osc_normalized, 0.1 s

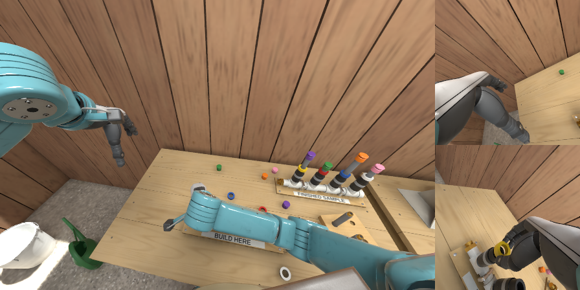R 368 8 184, 0 0 -100, 100 0 0, 28, tips 15 24 124, 21 68 125, 4 66 125. L 441 173 439, 0 0 -100, -100 0 0, 96, tips 15 12 123, 21 -106 124, 4 -106 125. Base. Camera 122 -14 701, 72 -13 -68, -17 -98 0

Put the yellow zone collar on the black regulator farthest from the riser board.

[0.001, -0.005, -0.016, 0.000, 0.000, 0.000, 0.73, 0.000, 0.000, 0.000, 0.000, 0.000, 0.000, 0.000, 0.000, 0.000, 0.000, 0.000, 0.000, 0.000, 0.000, 0.000, -1.00, 0.000, 0.000, 0.000, 0.000, 0.000, 0.000, 0.000, 0.000, 0.000, 0.000, 0.000, 0.000]
